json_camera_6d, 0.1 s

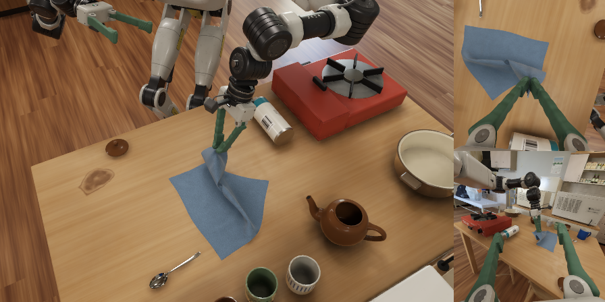R -263 -332 996, 84 46 -29, -50 44 -75, 124. L -17 -12 959, -28 74 61, -55 -64 53, 2. Camera 1559, 0 -63 -78
{"right": {"position": [-0.263, -0.332, 0.996], "rotation": [0.219, -0.769, -0.601, -0.502, 0.439, -0.745], "gripper": 0.124}, "left": {"position": [-0.017, -0.012, 0.959], "rotation": [-0.782, 0.188, -0.594, -0.555, -0.644, 0.527], "gripper": 0.002}}

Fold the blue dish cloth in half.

{"right": {"position": [-0.263, -0.332, 0.996], "rotation": [0.219, -0.769, -0.601, -0.501, 0.440, -0.745], "gripper": 0.124}, "left": {"position": [-0.040, 0.004, 0.970], "rotation": [-0.782, 0.187, -0.594, -0.554, -0.644, 0.527], "gripper": 0.003}}
